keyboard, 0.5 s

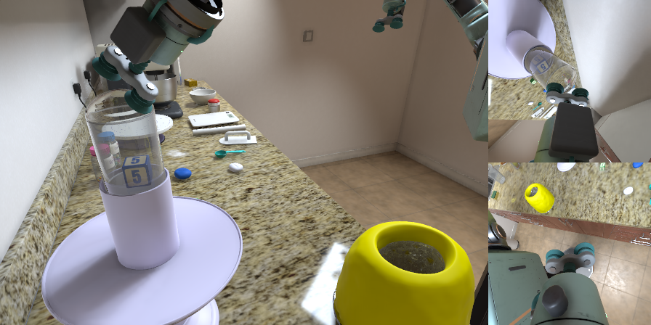R 396 48 930, -30 77 -56, -71 21 67, 40. L -136 70 342, -69 68 25, -64 -74 22, 0. Camera 1384, -1 44 90, 100 2 0

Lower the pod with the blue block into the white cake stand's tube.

L> a1 f53
